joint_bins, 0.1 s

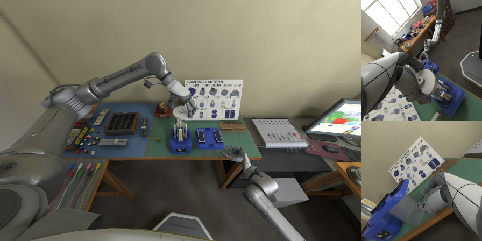R joints -10 36 -29 112 16 -3 91, 516 -183 72, 33 92 -21, 94 -34 0, 4, tips 16 36 134, 17 65 136, 7 47 80, -11 44 72. L joints 65 49 -46 111 105 -76 -34, 563 69 295, 1 -2 -100, 26 97 -2, 78, tips 11 -3 134, 26 -96 136, 7 -98 135, -11 -47 60. Torso joints 786. Base. Head 8 46. Camera 134 11 684, 69 10 -72, 14 -99 0

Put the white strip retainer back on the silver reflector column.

128 128 128 128 128 128 128 9 128 128 128 128 128 128 128 128 128 128 128 128 126 128 127 129 126 129 127 154 128 128 128 128 128 128 128 128 128 128 128 128 128 128 128 128 128 128
